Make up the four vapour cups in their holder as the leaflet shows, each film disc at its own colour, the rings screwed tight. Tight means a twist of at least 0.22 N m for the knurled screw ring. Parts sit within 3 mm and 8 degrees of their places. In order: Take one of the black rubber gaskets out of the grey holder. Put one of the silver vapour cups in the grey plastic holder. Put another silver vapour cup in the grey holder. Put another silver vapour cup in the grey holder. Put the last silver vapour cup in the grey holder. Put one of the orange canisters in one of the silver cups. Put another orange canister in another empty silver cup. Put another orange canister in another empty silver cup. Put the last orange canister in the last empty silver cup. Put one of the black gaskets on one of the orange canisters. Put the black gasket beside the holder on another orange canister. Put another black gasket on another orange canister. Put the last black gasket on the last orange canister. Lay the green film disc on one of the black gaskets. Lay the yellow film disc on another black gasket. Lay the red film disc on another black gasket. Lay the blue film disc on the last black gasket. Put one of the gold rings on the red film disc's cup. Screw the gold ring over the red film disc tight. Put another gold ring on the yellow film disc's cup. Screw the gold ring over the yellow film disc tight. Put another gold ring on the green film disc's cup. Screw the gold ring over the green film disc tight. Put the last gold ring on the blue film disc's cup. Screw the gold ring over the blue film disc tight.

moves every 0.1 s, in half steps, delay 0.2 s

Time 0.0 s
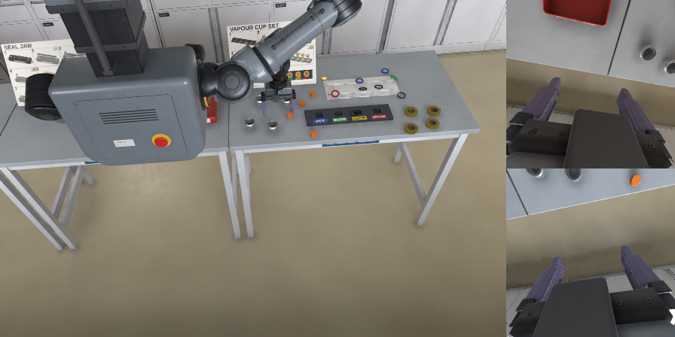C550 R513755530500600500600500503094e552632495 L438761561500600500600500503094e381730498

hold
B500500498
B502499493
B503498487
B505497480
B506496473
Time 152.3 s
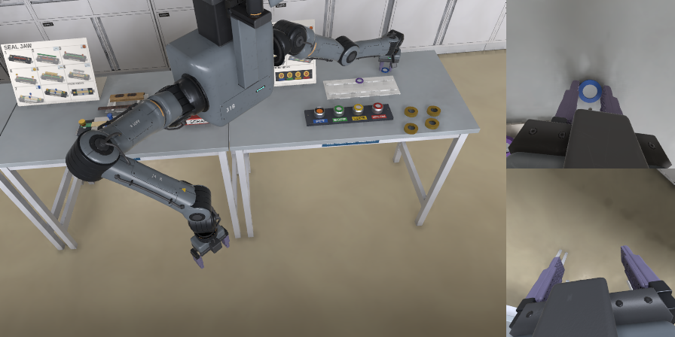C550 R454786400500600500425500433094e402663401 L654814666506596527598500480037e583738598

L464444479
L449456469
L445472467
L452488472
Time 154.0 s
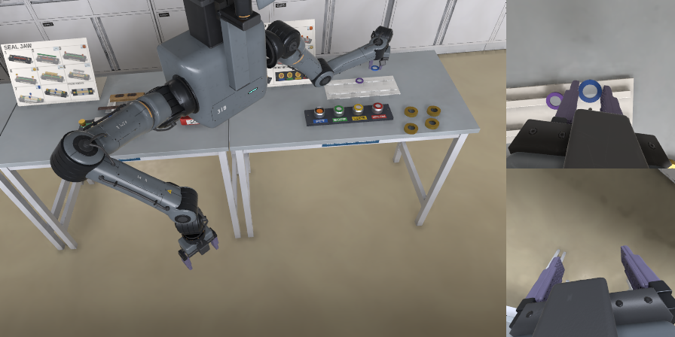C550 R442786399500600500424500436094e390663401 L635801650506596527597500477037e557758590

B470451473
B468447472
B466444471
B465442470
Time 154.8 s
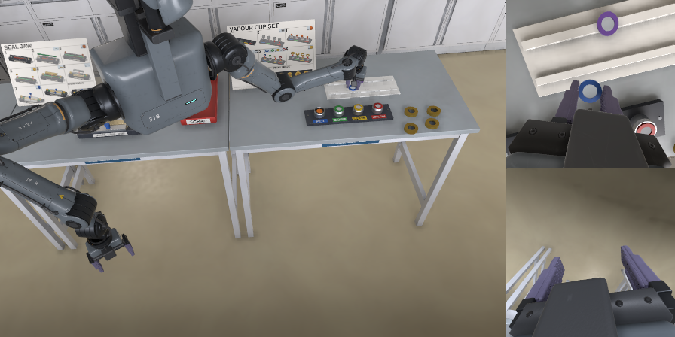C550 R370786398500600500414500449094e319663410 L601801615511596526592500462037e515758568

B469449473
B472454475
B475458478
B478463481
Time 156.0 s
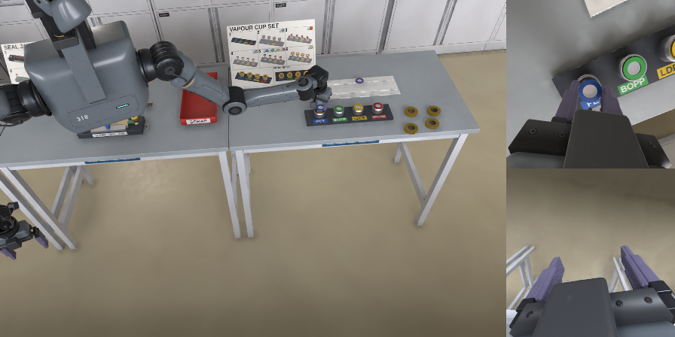C550 R299786410500600500407500464094e251663429 L563801586515596524585500447037e470758554

hold
hold
hold
L496502501
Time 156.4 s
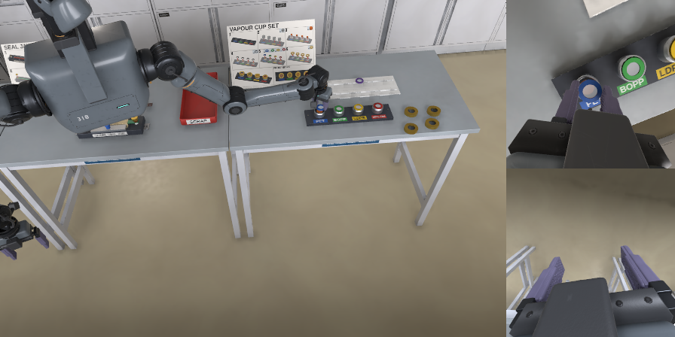C550 R299786410500600500407500464094e251663429 L563801586515596524585500447037e470758554

L492504502
L495510504
L498516501
L500518500
L500514500
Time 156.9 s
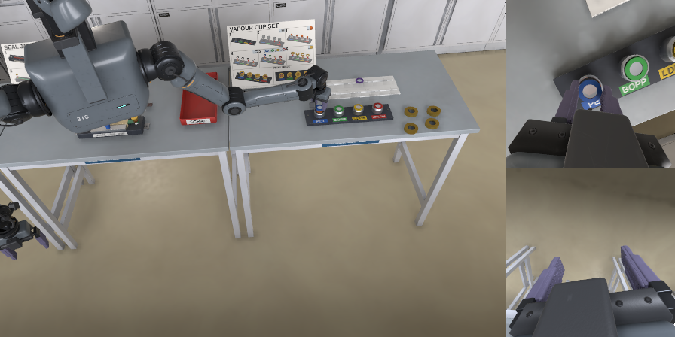C550 R299786410500600500407500464094e251663429 L562802587515596524585500447037e469759554

L500508500
hold
hold
hold
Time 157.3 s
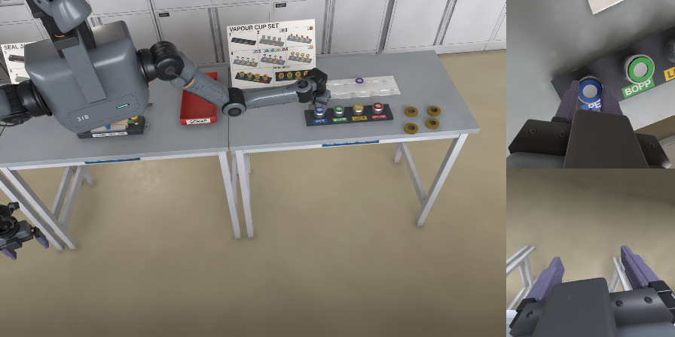C550 R299786410500600500407500464094e251663429 L562805587515596524585500447037e469759553

hold
hold
hold
L502500499
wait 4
L498500501
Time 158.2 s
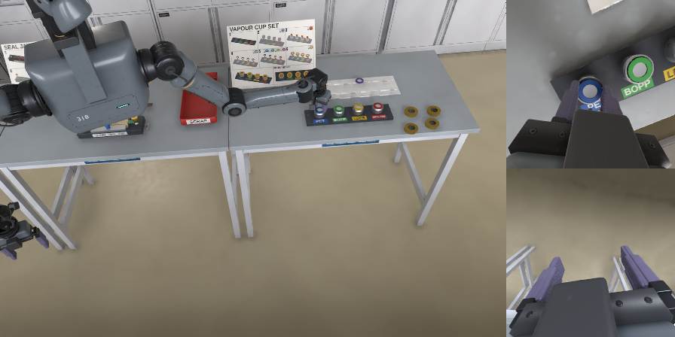C550 R299786410500600500407500464094e251663429 L562805587515596524585500447037e469759553

hold
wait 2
L500498500500500500514
L500498500500500500513
hold
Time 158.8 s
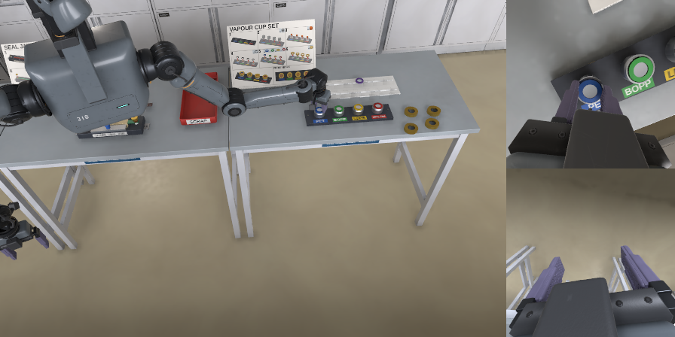C550 R299786410500600500407500464094e251663429 L562805587515596524585500447037e469759553

hold
hold
hold
hold
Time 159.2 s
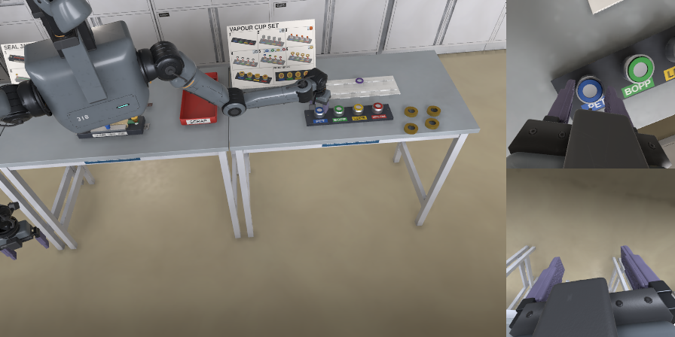C550 R299786410500600500407500464094e251663429 L562805587515596524585500447050e469759553

hold
L503488489496494501518
L508478475490486503500
L518480452486480504500
L523488432483476505500
L526498420483476505500
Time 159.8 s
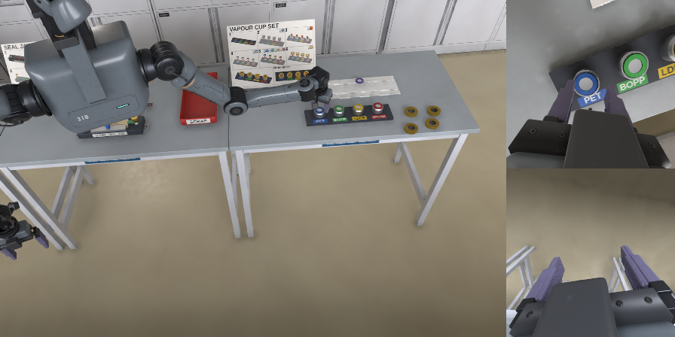C550 R299786410500600500407500464094e251663429 L563802583512597520588498453050e471757552

L526506420483474507500
L524516429483474507500
L521524440483476507500
L512530459488480508500
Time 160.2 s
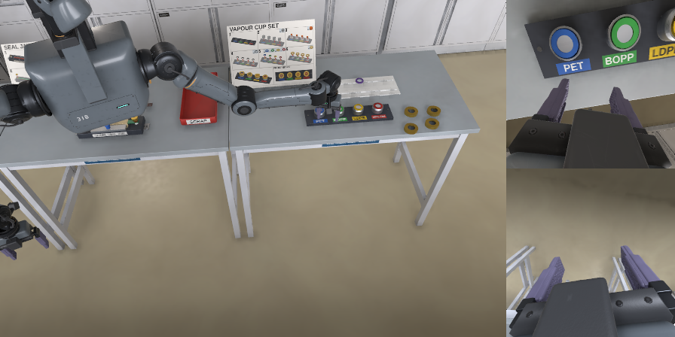C550 R299786410500600500407500464094e251663429 L569802566505599509596498472068e480751545

L505526480491484505500
L500516494494490502500
hold
hold
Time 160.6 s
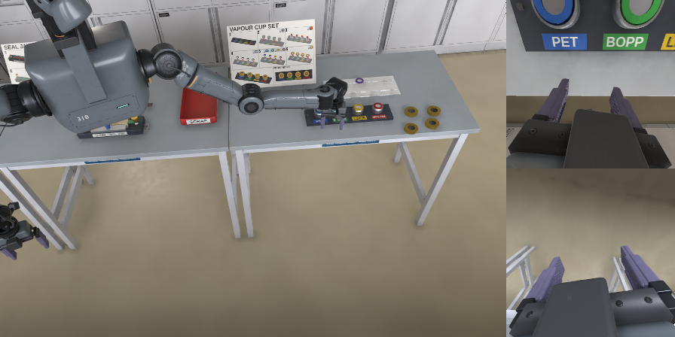C550 R299786410500600500407500464094e251663429 L572808559500600500599500486068e487744539

hold
B500501500
B502505500
B505512500
B508521500
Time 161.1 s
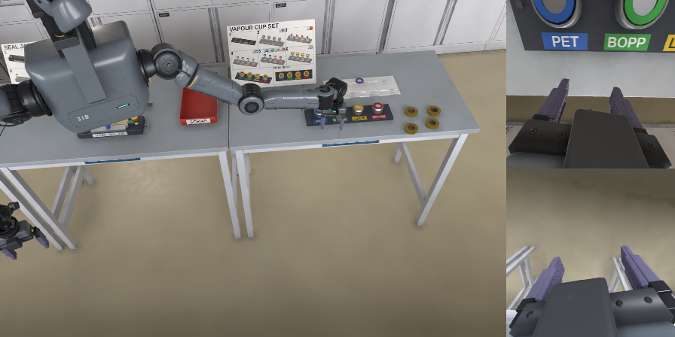C550 R299786410500600500407500464094e251663429 L572808559500600500599500486068e487744539

B510529500
B513537500
B516544500
B519551500
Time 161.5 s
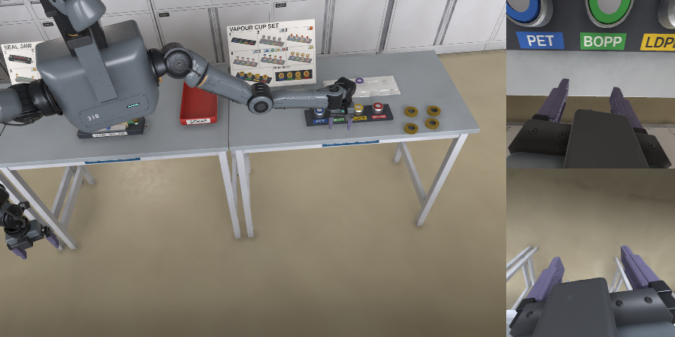C550 R310786410500600500407500464094e260663430 L583808559500600500599500486068e496744539

B520555499
B521559499
B523562500
B524564500
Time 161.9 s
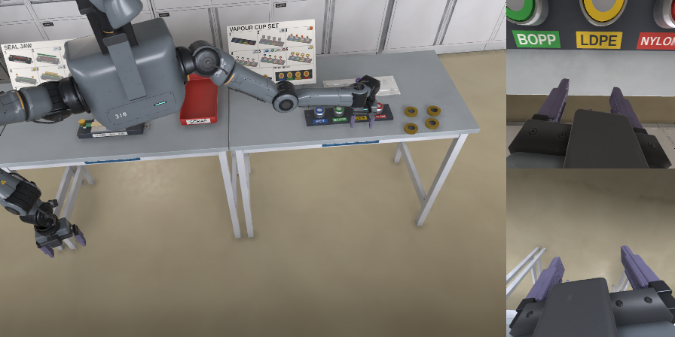C550 R334786411500600500407500464094e283663430 L607808559500600500599500486068e519744539

B523564500
B523563499
B522561499
B521558500
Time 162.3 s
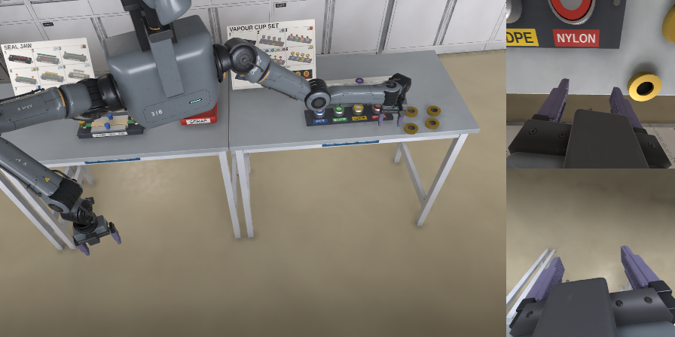C550 R368786412500600500407500464094e320663431 L641808560500600500599500486068e556744540

B520554500
B518549500
B516543500
B513536500
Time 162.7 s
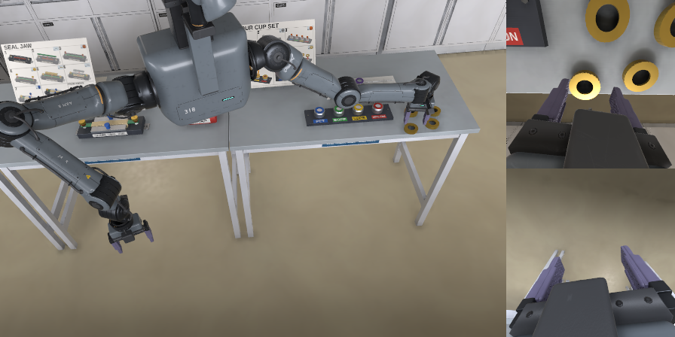C550 R391786412500600500407500464094e340663432 L664808560500600500599500486068e576744540

B510528500
B507520500
B504511500
hold
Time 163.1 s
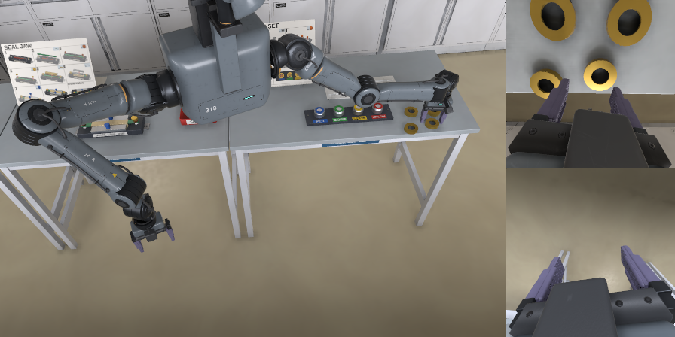C550 R407786413500600500407500464094e357663432 L680808560500600500599500486068e594744540

hold
hold
hold
hold
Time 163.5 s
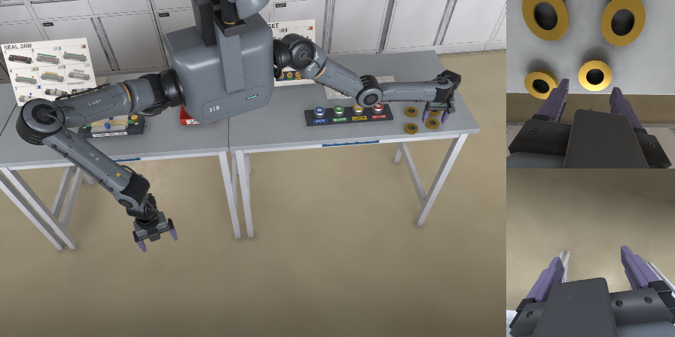C550 R408786413500600500407500464094e360663432 L681808560500600500599500486068e597744540

hold
hold
L505506509
L509512518
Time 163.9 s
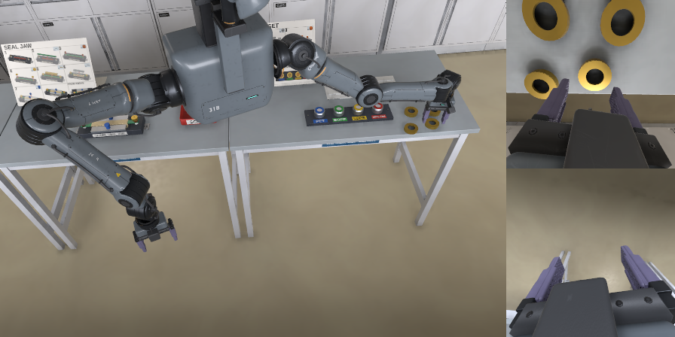C550 R408786413500600500407500464094e360663432 L681808560500600500599500486068e597744540

L509524518
L508534512
L502532506
L501520502
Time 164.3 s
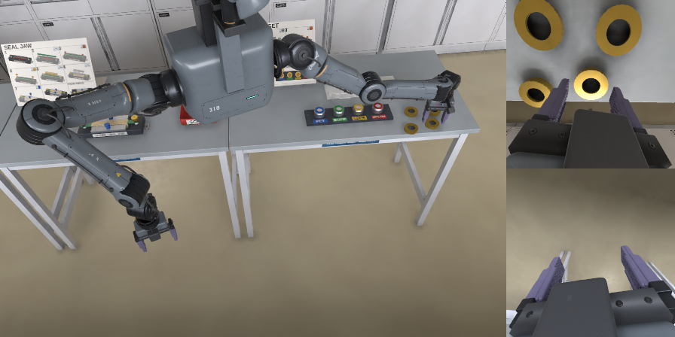C550 R408786413500600500407500464094e360663432 L683812564500600500599500486068e599741541

hold
hold
L502500499
hold
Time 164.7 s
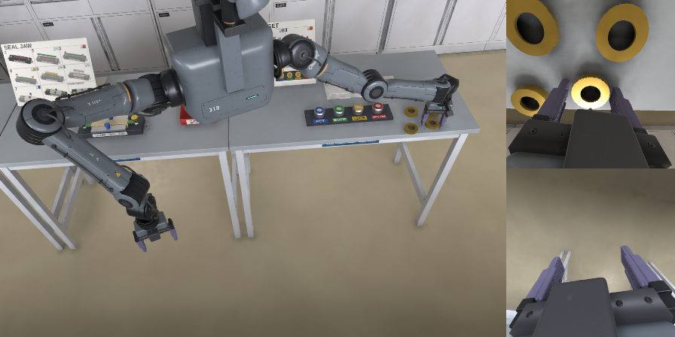C550 R408786413500600500407500464094e360663432 L683816564500600500599500486068e600739542

L500500500
L500500500500500500483
hold
hold
hold
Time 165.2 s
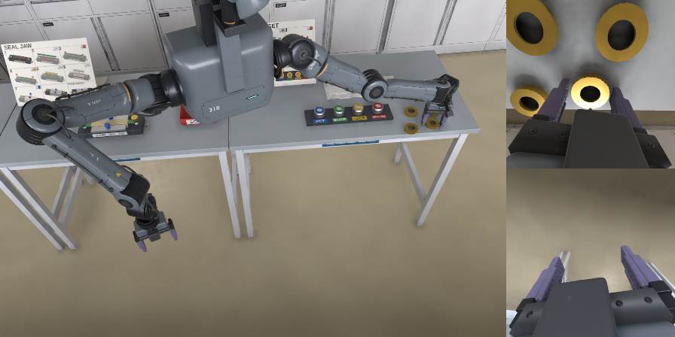C550 R408786413500600500407500464094e360663432 L683816564500600500599500486068e600739542

hold
hold
hold
hold
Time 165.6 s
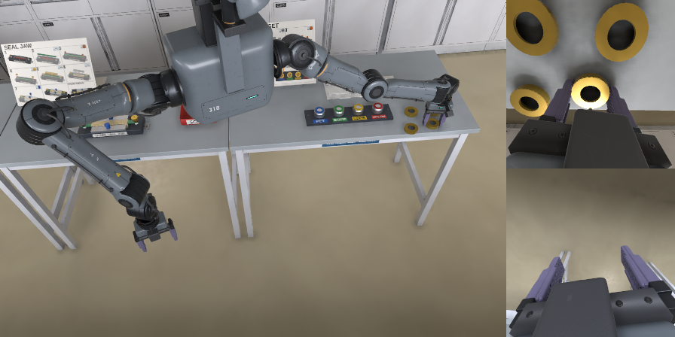C550 R408786413500600500407500464094e360663432 L683816564500600500599500486057e600739542

L500500500500500500492
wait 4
L498500501
hold
hold
hold
R500496500 L500496500
R500488500e500488500 L500488500e501486502
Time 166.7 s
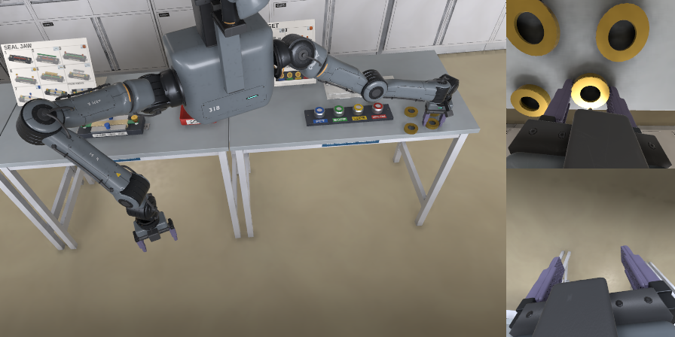C550 R408786413500600500407500464094e360663432 L683816564500600500599500486057e600739542

R500476500e501474498 L501474502e502470501
R502464499e502462499 L502462501e502460501
R500454500e497458505 L502452499e498464501
R500450500e497456505 L500448500e498464499
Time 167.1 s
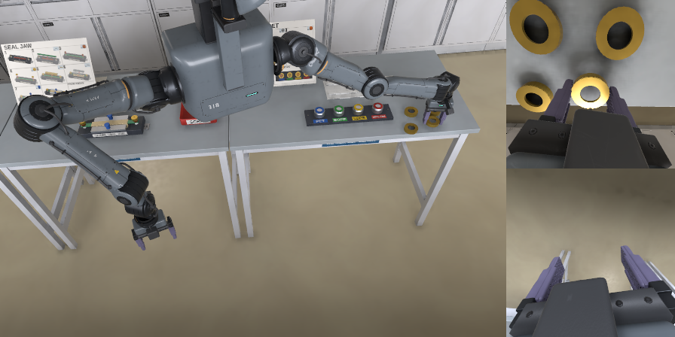C550 R408782413500600500407500464094e360660432 L683812564500600500599500486057e600736542

R500456500e499458502 L498456501e499462498
R500460500e500460500 L499460498e500462500
R500462500e500460500 L500460500e500460500
R500460500e500460500 L500458500e500460500
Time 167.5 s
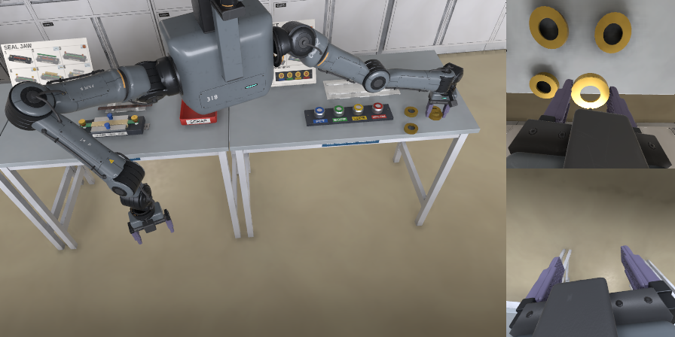C550 R408772412500600500407500464094e360650433 L683802564500600500599500486057e600728542

R500460500e500460500 L500458500e500460500
R500460500e500460500 L500460500e501458502
R500460500e500458500 L500460500e501458502
R500458500e500458500 L500456500e501458502
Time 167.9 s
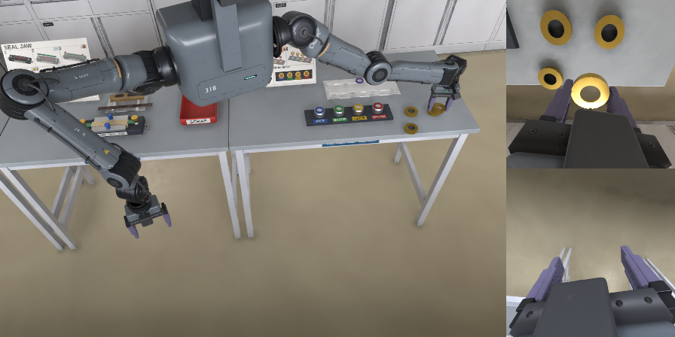C550 R408763412500600500407500464094e360641433 L683793564500600500599500486057e600719542

R500458500e500458500 L502456499e500458500
R500460500e500460500 L500460500e501458502
R500464500e501460498 L500464500e502456501
R500472500e504466493 L500472500e502454501
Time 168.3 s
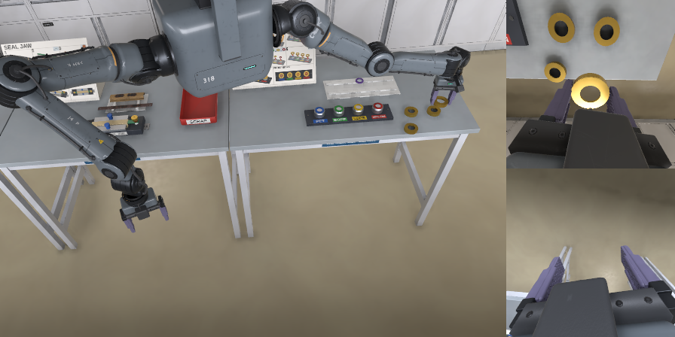C550 R408752412500600500407500464094e360630433 L683782564500600500599500486057e600707542

R500484500e503480495 L502482499e502470501
R501496502 Le501492502
hold
hold
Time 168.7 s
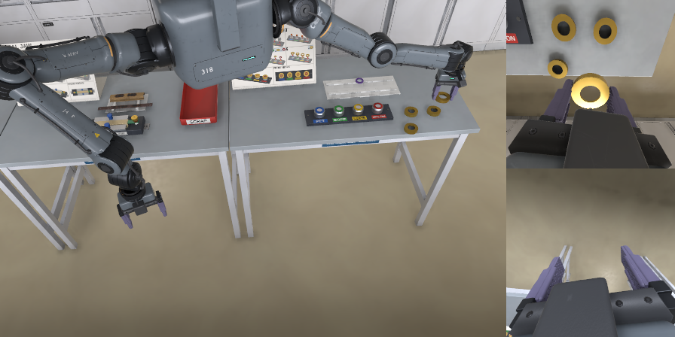C550 R408749413500600500407500464094e360625432 L683778564500600500599500486057e600701542

hold
hold
L484504509500474500500
L465510516500444500500
L442518524501420502500
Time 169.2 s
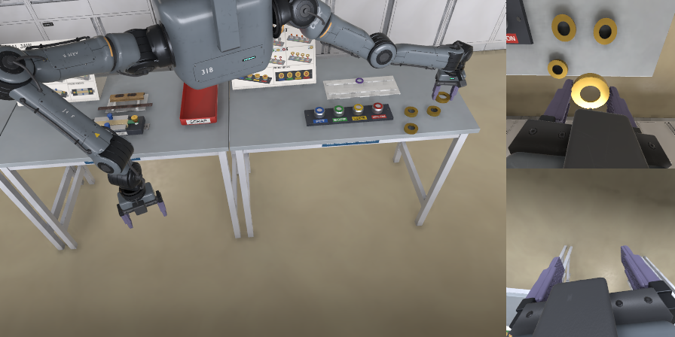C550 R408749413500600500407500464094e360625432 L683778564500600500599500486057e600701542

L430520532501404502500
L425520535500396500500
L423522536501394502500
L421522536501394504500e468534503
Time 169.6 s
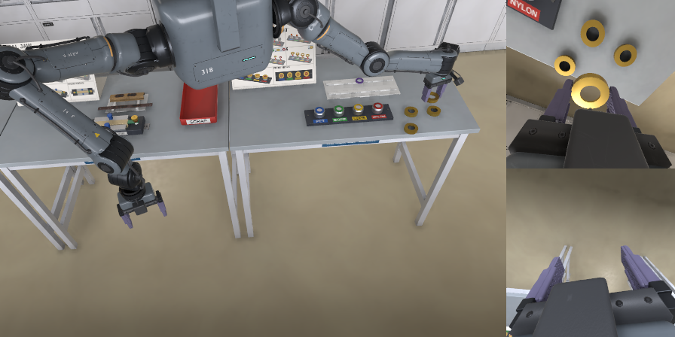C550 R408749413500600500407500464094e360625432 L672782569501600500591500541057e594710540

L422522534501394502500e452546513
R500500500 L420524534501394502500e439552521
L421526536501396502500e435548526
L425526537500396500500e435542522
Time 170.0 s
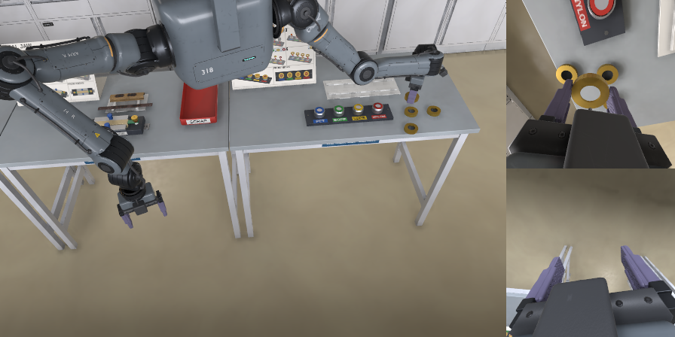C550 R408749413500600500407500464094e360625432 L655786576500600500534500594057e585719541

L427528535500396500500e438538515
L431532529501396502500e446532507
L441534527501398502500e455524496
L460530519500412500500e475514484
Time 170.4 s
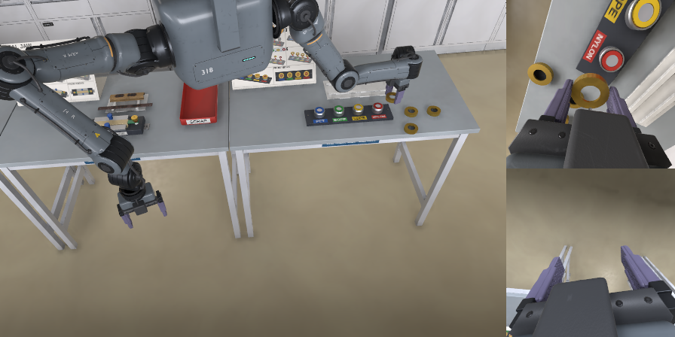C550 R408749413500600500407500464094e360625432 L638792584500600500456500590057e571729545

L478524510500434500500e498502478
L492512502502464499500e506498484
L498504501502488499500e505498495
hold
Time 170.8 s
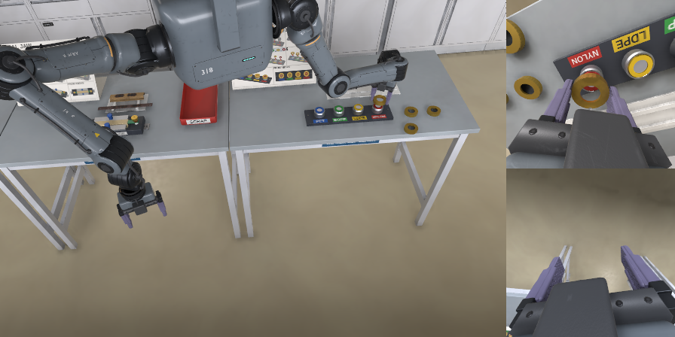C550 R408749413500600500407500464094e360625432 L628799588500600499410500544057e565732542

hold
L502498499
hold
L502508499
L502522499499500502500
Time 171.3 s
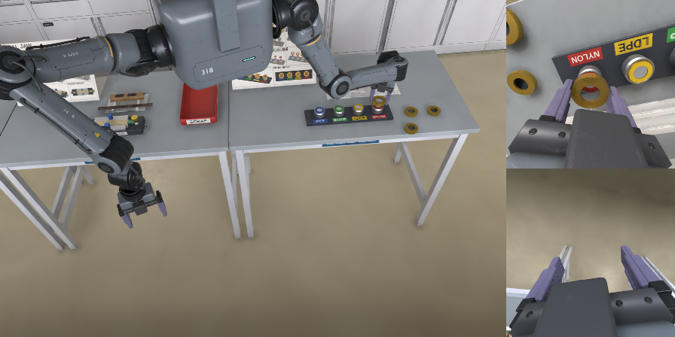C550 R408749413500600500407500464094e360626432 L628800588500600500408500539057e566732541

L502528499
L502524501
L500516500
L500508500
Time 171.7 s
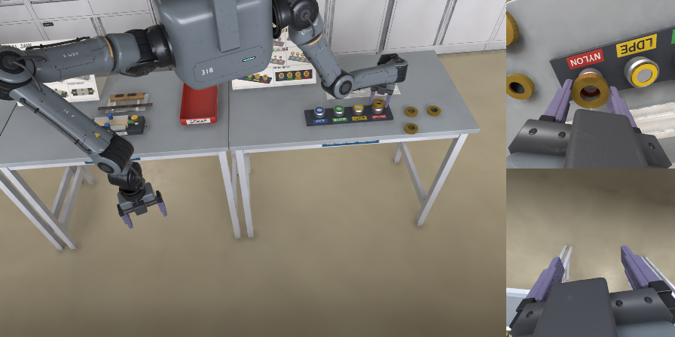C550 R408749413500600500407500464094e360626432 L628804588499600499408499539057e569730538

hold
hold
hold
L499502498499546498490
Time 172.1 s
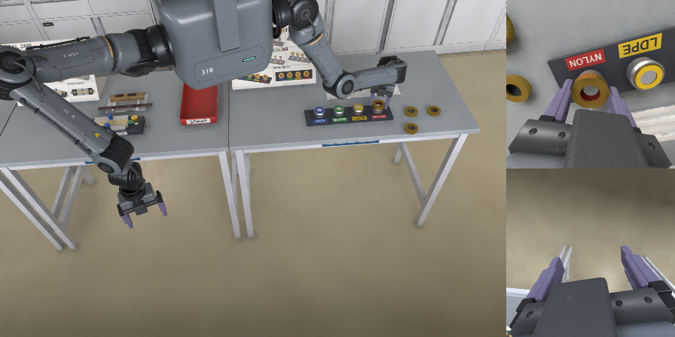C550 R408749413500600500407500464094e360626432 L628806588499600500408499539057e569730538

L499502498499590498500e454520515
L500502500500606500500
L500502500498608501500
L500502500498610501500
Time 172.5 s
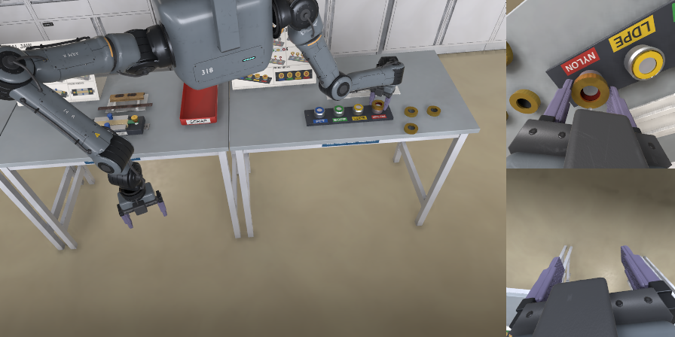C550 R408749413500600500407500464094e360625432 L628806588500600500426500567057e564733539

L500502500500610500500
L500502500500608500500
L500502500500610500500
L500502500500610500500
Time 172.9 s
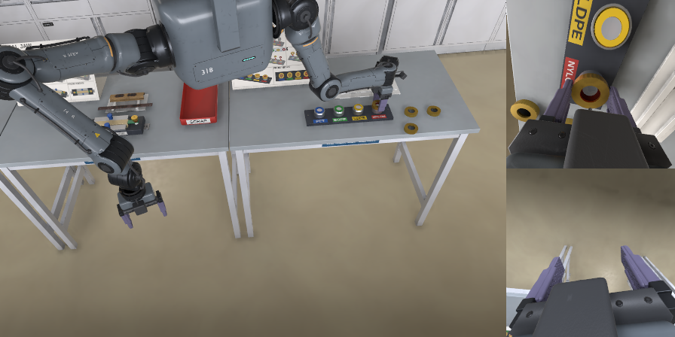C550 R408749413500600500407500464094e360625432 L628806588499600500498500600056e556735542

L500502500499608498500
L500502500499608498500
L500502500502610499500
L501502502502610499500
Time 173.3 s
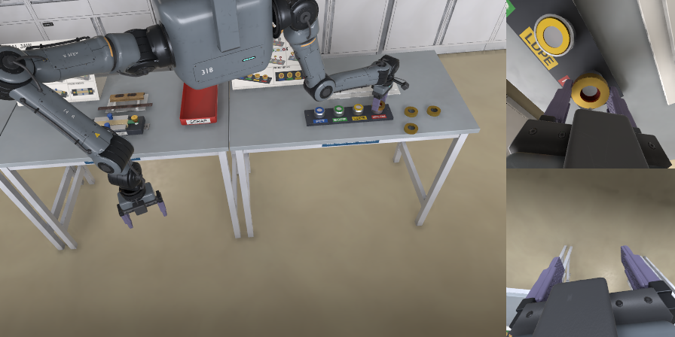C550 R408749413500600500407500464094e360625432 L628806588499600499571501570056e552737544

L502502501500608500500
L502502499498608501500
L502502499498610499500e498498523
L502502499499610498500
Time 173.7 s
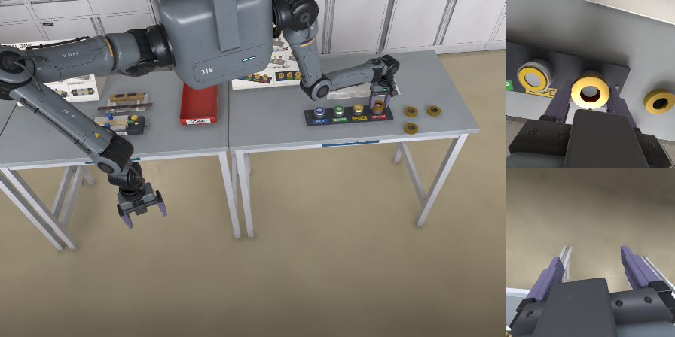C550 R408749413500600500407500464094e360625432 L628806588499600500600501496056e549737546

L502502501499608498500
L502502501500608500500
L502502499500610500500
L502502499500610500500
